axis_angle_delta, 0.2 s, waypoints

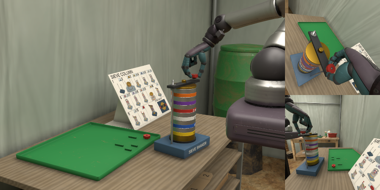R 412 -292 306, -1 0 -100, 89 46 -1, 23, tips 15 26 124, 24 63 125, 6 65 125, -10 42 56, -22 41 51. Base. Camera -113 1058 551, 48 -84 -23, -87 -50 0

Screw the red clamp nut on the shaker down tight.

position: 0.0 0.0 -0.1; rotation: 0.00 0.00 -1.00 33.8; gripper: 0.8; thumb: 0.1 1.8 -0.5; index: -0.1 -0.7 -0.2; middle: 0.0 -0.8 -0.3; ring: 0.0 0.0 0.0; little: 0.0 0.0 0.0
base: 0.0 0.0 0.0
